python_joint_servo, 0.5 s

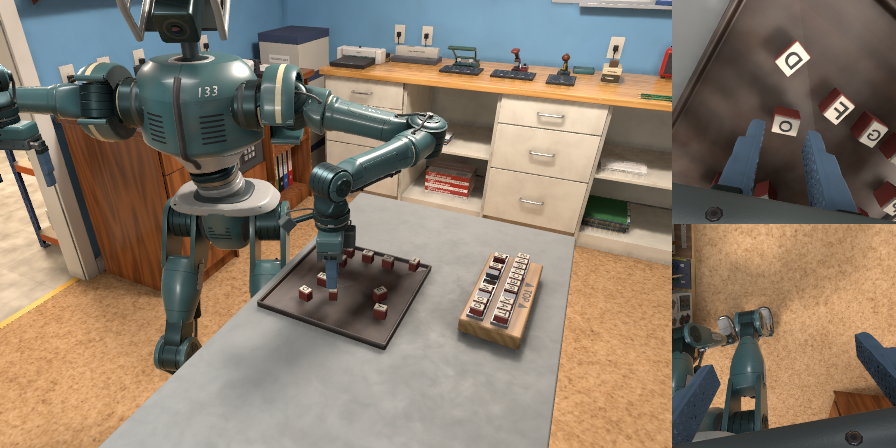R joints 110 85 -84 138 -69 106 -124, 271 -310 1076, 0 0 -100, 0 -100 0, 110. L joints 46 79 -52 123 -99 90 -49, 349 349 919, -1 0 -100, -100 0 1, 32. Torso joints 402. Base. Camera 1124 431 1488, -86 -8 -50, -9 100 -1
right.servo_j([1.917, 1.482, -1.464, 2.402, -1.206, 1.847, -2.169])
right.gripper.move(0.110)
left.servo_j([0.794, 1.377, -0.903, 2.141, -1.735, 1.572, -0.852])
left.gripper.move(0.032)
torso.move(0.402)
base.move(0.000, 0.000, 0.000)

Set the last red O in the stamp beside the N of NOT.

left.servo_j([0.750, 1.371, -0.931, 2.131, -1.782, 1.515, -0.851])
